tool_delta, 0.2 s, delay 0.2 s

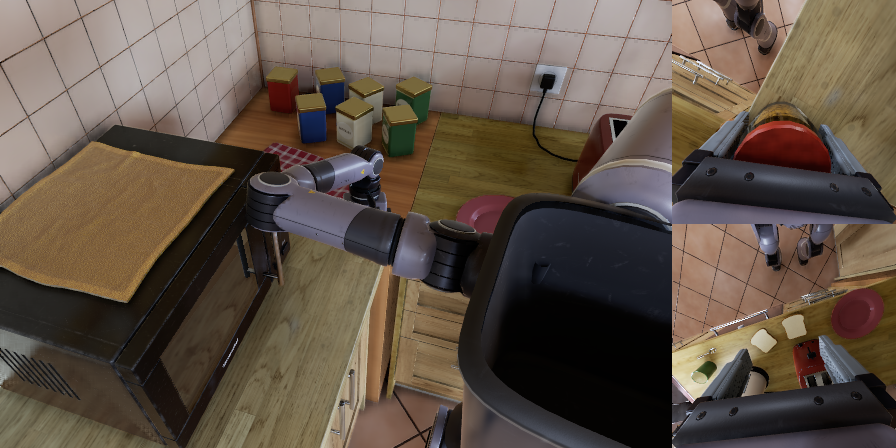R 640 443 617, 0 100 0, -90 0 44, 94. L 50 817 784, 0 98 -17, -100 -1 -2, 94. Camera 844, -1 69 72, 100 2 0

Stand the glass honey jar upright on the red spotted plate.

R500500500 L500499501500500500473
